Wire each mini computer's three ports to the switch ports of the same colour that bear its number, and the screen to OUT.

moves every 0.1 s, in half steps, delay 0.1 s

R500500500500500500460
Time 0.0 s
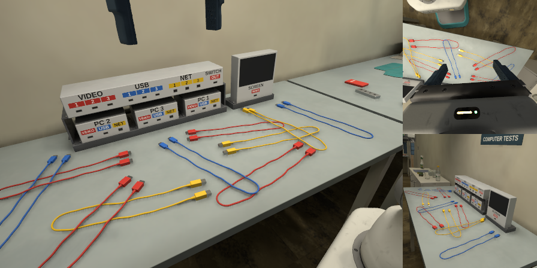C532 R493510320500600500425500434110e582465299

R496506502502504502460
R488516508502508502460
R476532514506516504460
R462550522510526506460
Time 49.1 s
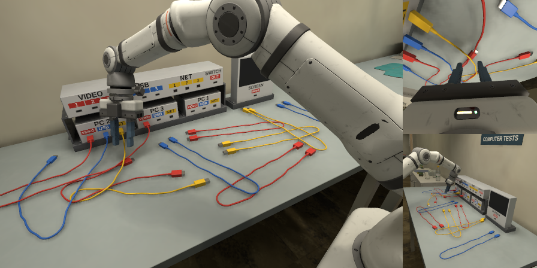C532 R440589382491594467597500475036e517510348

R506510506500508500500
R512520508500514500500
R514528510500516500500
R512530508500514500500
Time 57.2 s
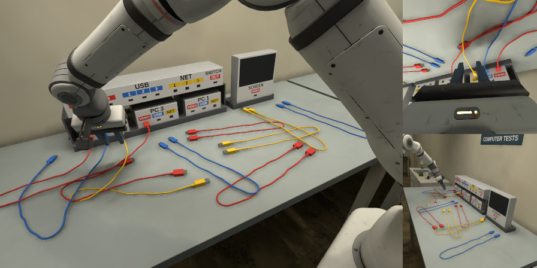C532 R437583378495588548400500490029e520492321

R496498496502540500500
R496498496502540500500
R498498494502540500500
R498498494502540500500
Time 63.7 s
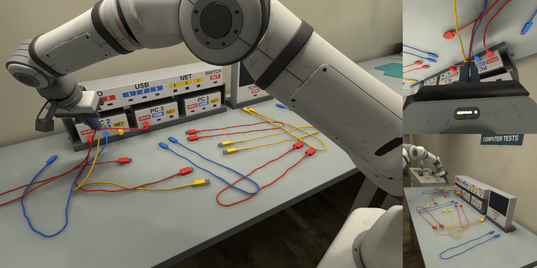C532 R425574385502587549400500505003e508506325

R510468482504460502500
R508464478504460502500
R506460476504460504500
R502458480504460504500
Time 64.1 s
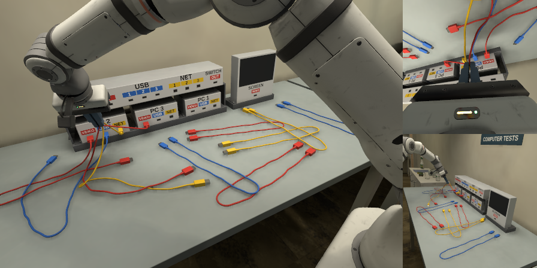C532 R427572384490586550402501479003e516496323

R492460494504464506500
R480466512504472506500
R472474528504482506500
R470480536
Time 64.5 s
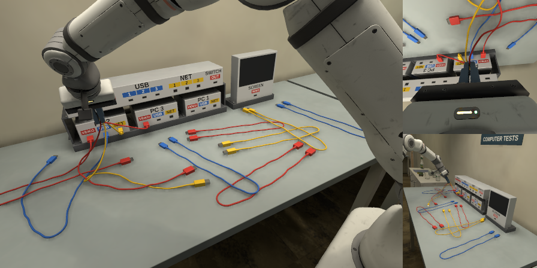C532 R427570387480586547409501459003e521492324

R472484536504496506500
R476486528
R484486516
R490486508
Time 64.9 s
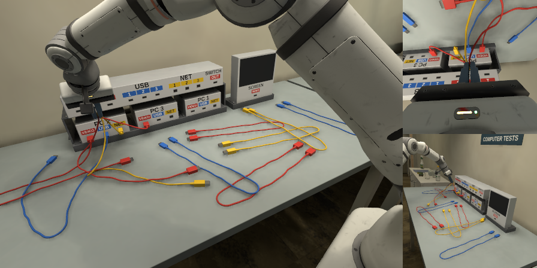C532 R422570394478585547410500457003e518496328

hold
hold
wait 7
R502474486502500502527
R508460474
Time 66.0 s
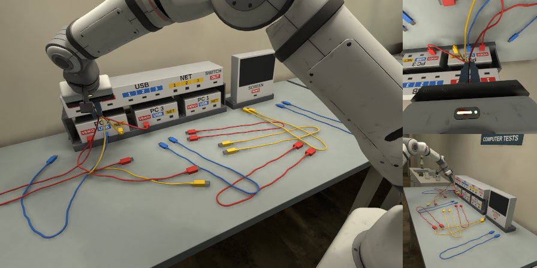C532 R422570395478585548410500457003e517497329

R514444462502508504500
R516438458502518504500
R514472474498530500500
R506496494498536498500
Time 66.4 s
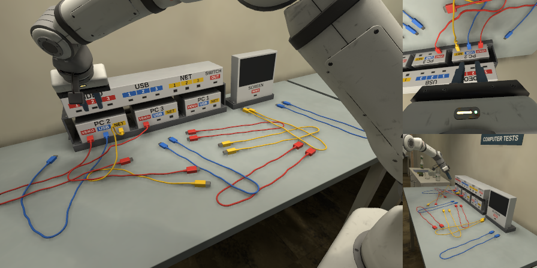C532 R425560387480584550407499464029e520492324

R500512508498540498500
R496518512498542498500
R494524516496542500500
R496526516498540500500
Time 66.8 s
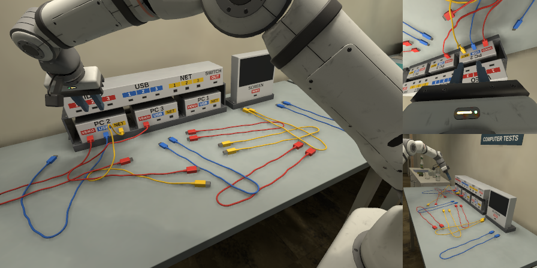C532 R425562389496586551400500492030e514499325

R500524512498540500500
R500522506498540500500
R502522500498540500500
R504524496498540500500
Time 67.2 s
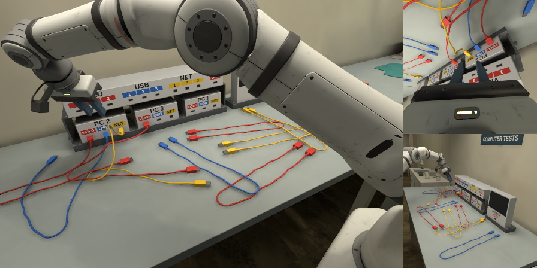C532 R424567391510587549402500520030e506510328

R508522492498542502500
R508524488498542502500
R512522484498540502500
R514524478498540500500
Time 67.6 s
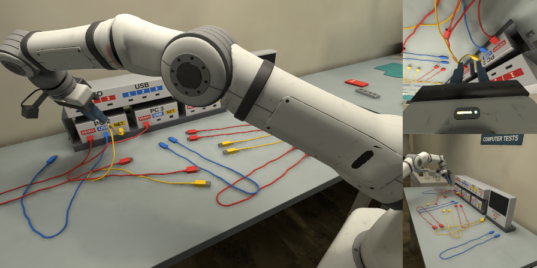C532 R426572389522587543412499547030e500522330

R518522474498540500500
R518524470498540502500
R518524468498540502500
R520526468498540502500
